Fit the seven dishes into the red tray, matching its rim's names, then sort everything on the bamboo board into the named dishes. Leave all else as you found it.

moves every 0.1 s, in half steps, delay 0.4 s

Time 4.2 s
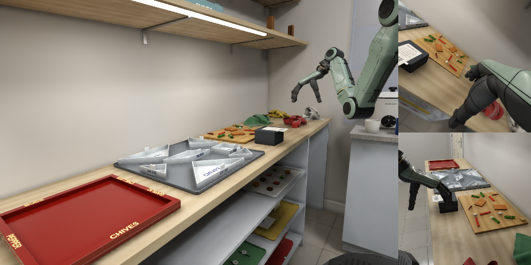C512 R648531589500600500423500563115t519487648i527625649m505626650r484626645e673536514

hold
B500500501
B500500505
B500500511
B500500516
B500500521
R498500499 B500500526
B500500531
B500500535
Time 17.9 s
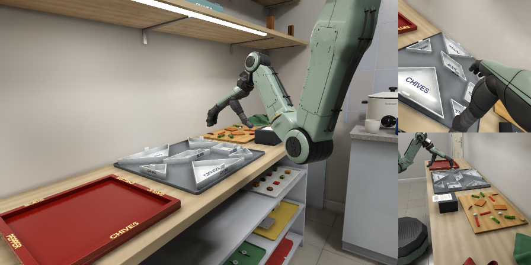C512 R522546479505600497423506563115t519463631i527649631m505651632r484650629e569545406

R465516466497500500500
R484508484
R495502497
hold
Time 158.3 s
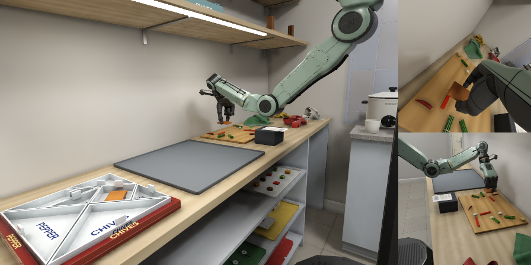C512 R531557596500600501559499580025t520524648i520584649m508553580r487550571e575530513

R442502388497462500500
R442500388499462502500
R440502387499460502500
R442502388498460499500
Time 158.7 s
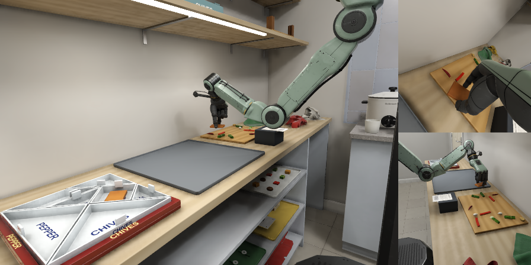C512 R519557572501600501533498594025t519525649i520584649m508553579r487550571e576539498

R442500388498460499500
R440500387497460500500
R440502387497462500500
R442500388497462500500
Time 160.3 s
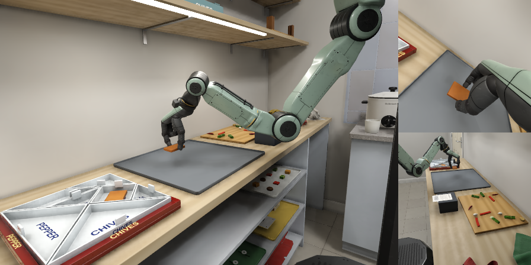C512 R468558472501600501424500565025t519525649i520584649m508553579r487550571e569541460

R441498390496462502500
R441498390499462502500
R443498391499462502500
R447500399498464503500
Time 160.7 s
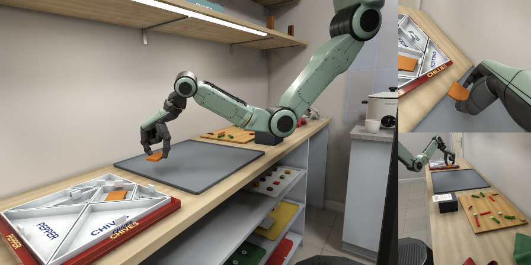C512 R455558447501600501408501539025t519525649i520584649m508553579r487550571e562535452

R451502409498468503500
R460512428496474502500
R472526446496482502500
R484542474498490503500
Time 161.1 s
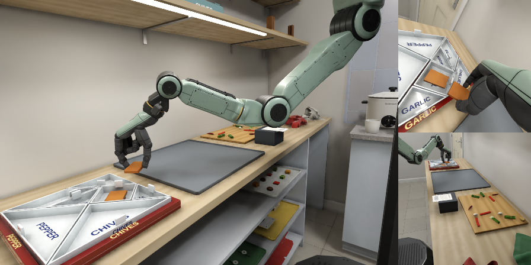C512 R442558422502600501401501511024t519525649i520584650m508553579r487550571e552523443

R495548494
R500544503
R500530503
R499514502
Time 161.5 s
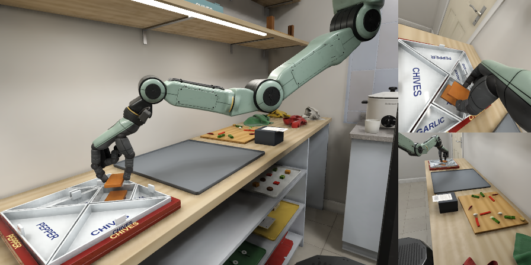C512 R434560406501600501400501492024t519525648i520584650m508553579r487550571e545511437

hold
hold
Rt500504499
R500498503t500502500i500498500
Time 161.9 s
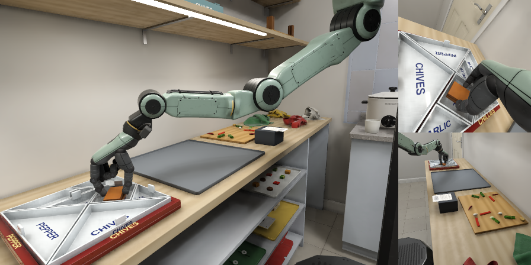C512 R433570404500600500401500489024t519525648i520584650m508553579r487550571e545511437

Rt500499500i500501500
R500492500
R500466500t500499500i500501500
R500442500t500499500i500501500
R500436500t500496500i500505500m500500503r500499503
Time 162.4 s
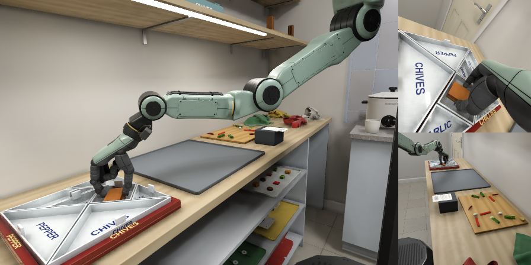C512 R433571404500600500401500489024t519525648i520585650m508553579r487550571e545511438

R500442500t500494500i500507500m500499507r500498505
R500464500t500496500m500500507r500499506
Rm500500506r500499505
Rm500500504
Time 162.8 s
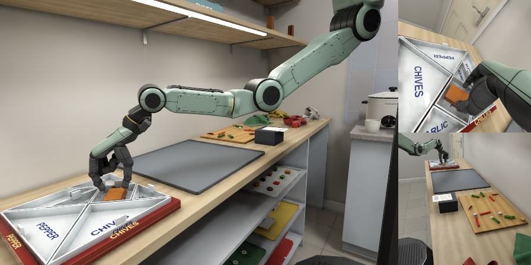C512 R433566404500600500401500489026t519524648i520586650m508553579r487550571e545511438

Rr500500502
Ri500501500
Rt501496501i500505501
Rt500487502i499515502
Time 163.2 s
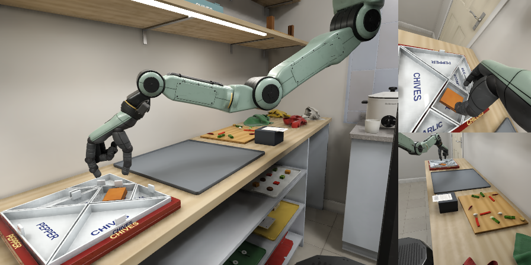C512 R433556404500600500401500489034t519519649i520593650m508552587r487549577e544510437

Rt501477501i500523500
Rt501476499i501522498
Rt500481497i501517497
hold
hold
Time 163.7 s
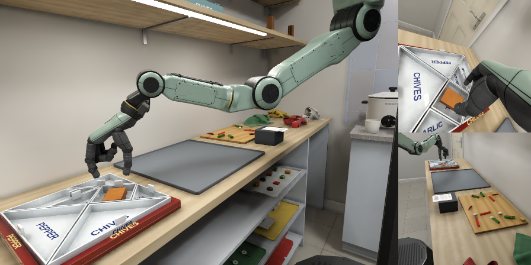C512 R433556404500600500401500489042t519514650i519600651m508552589r487549579e544510437

hold
Rt500499500
R506500509t500507501i500497501
R518500530t500511501i499493501
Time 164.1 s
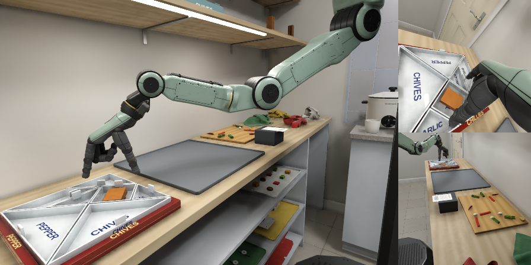C512 R433556404500600500401500489080t519489648i520624649m508552589r487549579e544510437

R532502555503500500500t500513501i499491501
R542502576i500490500
R549502586503498500500t500506500i500490499
R556502598i500490500
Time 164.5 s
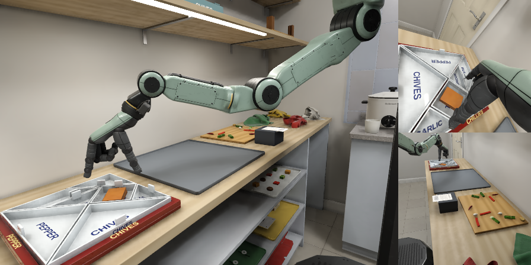C512 R434556406500600500401500489078t519490648i520621650m508552589r487549579e545511438

R560504606504498498500t500502498i500491496
R562504610504498498500t500505500i500490491
R562504613504498498500t500508500i501490486
R562504613504498498500t500509496i502491485
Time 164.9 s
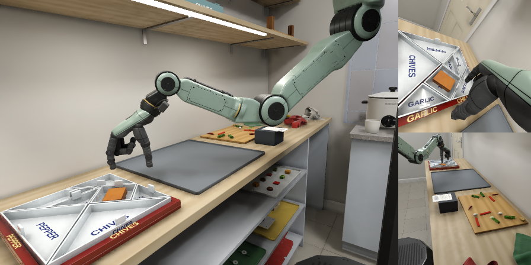C512 R444556423499600502401499488058t519503650i519607650m508552589r487549579e552524446

R562504610t501511488i503491489
R562504610504500498500t502511483i502491495
R562504613504498498500t502509484i501492499
R562504613504498498500t501509491
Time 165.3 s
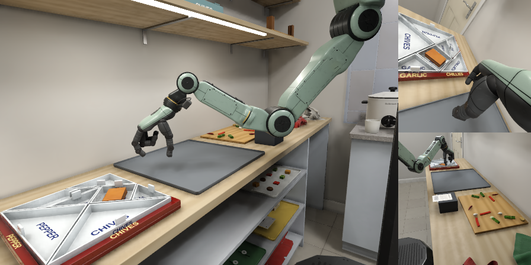C512 R457557447498600504401499487045t519509649i520593638m508552589r487549579e563537457

R562504613504498498500t500509496
R562504610506500499500t499501501i500498499
R562504610506500499500t500503500i501492497m500500498r500500498
R562502610504498498500t501496500i500500499m500500501r500500501
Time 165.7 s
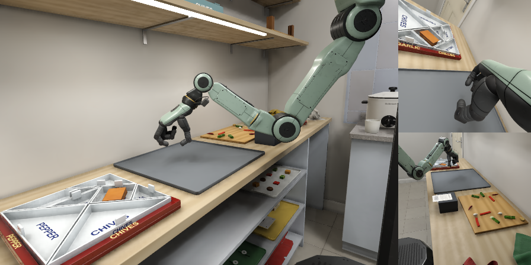C512 R471558472498600507401499486025t522523631i523582631m508552589r487549579e573544468

R562502613504498498500t501500499i500502501
R561504612t500503499
R562506610504500498500t500506498i500497499m500501499r500500499
R562504610506498499500t501512496i502489495m500500496r500500496
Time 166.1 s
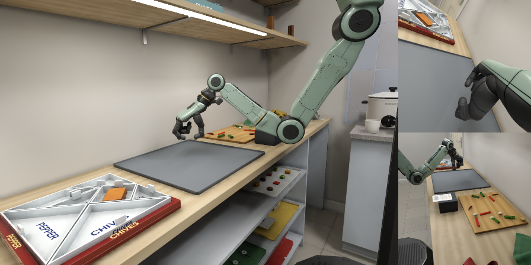C512 R485558496498600510401499485017t521528630i524577629m508552588r487549578e583548477

R562502610t500501500i500501500m500501500r500499500
R562502610503500500500t500499501i499505502m500500501r500500501
R562502610506500499500
R562504610506498499500
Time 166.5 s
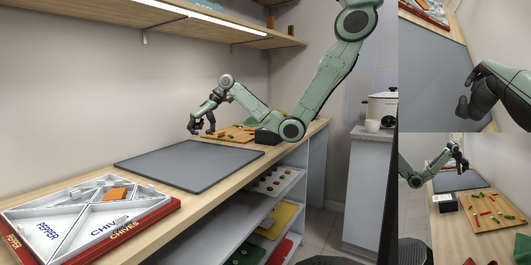C512 R497559518498599512401500484017t522530629i523580630m508552590r487549580e589550486

R562504610
R560504609503500500500
R561504607504500501500
R563502608506498499500
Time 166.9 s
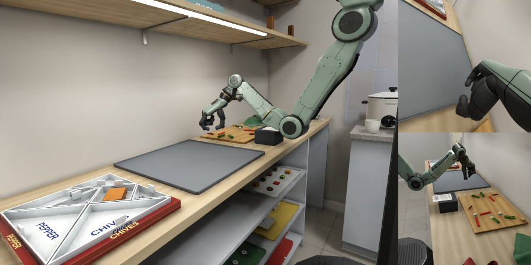C512 R513560546497599515402500482015t522532628i523580630m508553589r487549579e594549495

R563502608506498499500
R560502609
R562502610504500501500
R562502610504500501500
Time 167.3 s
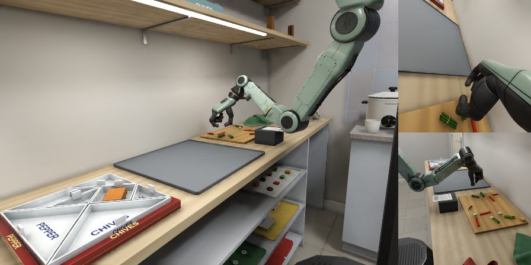C512 R526561570496598517402500481016t522532628i523581630m508553589r487549579e598546507

R561504607504498501500
R560508606506498499500
R559512603506500499500
R553518591504500501500
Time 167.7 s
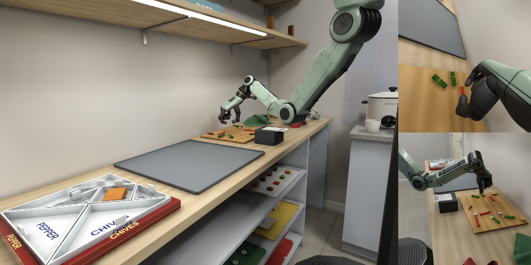C512 R540561595496598519402500480016t522532628i523581630m508553589r487549579e602539520

R543524577504500501500
R537530565
R526538546503500500500
R516540526
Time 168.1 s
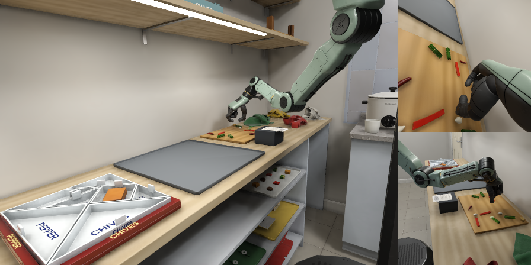C512 R554564618495598521402500479016t522532628i523581630m508553589r487549579e607528535

R505524511503500500500
hold
R497500498503500500500
hold
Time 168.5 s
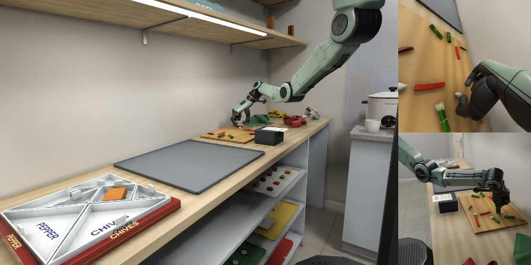C512 R561570630495597522402500478016t522532628i523581630m508553589r487549579e611517545

hold
R498512503500494500500
R495522504500490500500t500501500i500499500
R496524502
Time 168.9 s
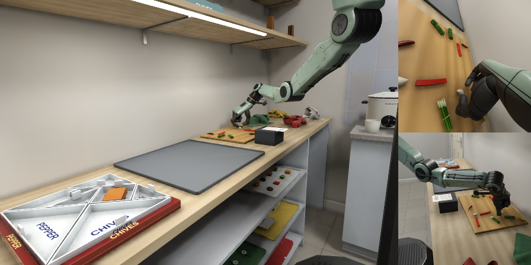C512 R561573632495597524402500478016t522532628i523581630m508553589r487549579e611516546

R498522499
R501514498
hold
Ri500501501
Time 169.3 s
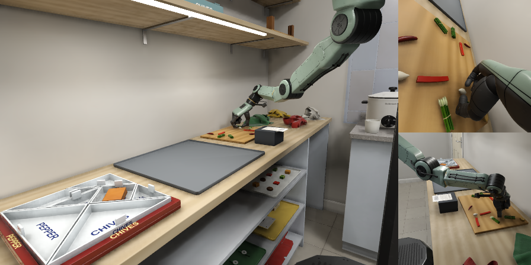C512 R561576632494597523403500474015t522532628i523580630m508553589r487549579e611513548

hold
Rt500501500i500499501
Rt500504501i500496501
hold
Rt500504500i501495500
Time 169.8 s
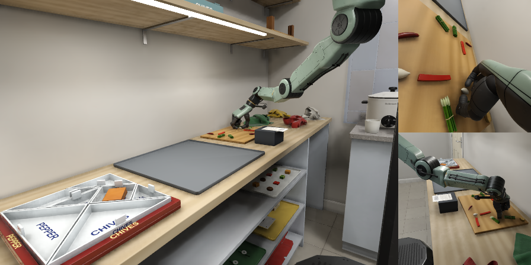C512 R561578632494597523403500474014t522533628i523580630m508553589r487549579e610512548

Ri501495500
hold
Rt500501500i500496501
Rt500502500i500496501
Rt500502500i500496501
